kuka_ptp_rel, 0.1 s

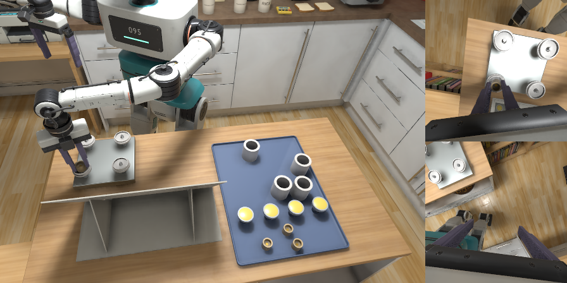R joints 111 69 -72 136 -56 109 -106, 259 -259 232, 0 0 -100, 0 -100 0, 128. L joints 92 0 -90 52 91 -91 -79, 563 1 89, 0 0 -100, -76 65 0, 28. Torso joints 367. Base. Camera 928 561 837, -63 -20 -75, -35 93 5

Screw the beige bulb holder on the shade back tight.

R: PTP_REL {A1 0.07, A2 0.04, A3 0.06, A4 0.10, A5 0.10, A6 0.00, A7 0.08}
L: PTP_REL {A1 0.04, A2 0.12, A3 0.01, A4 0.29, A5 0.00, A6 0.00, A7 0.17}
L: GRIP(45.2)
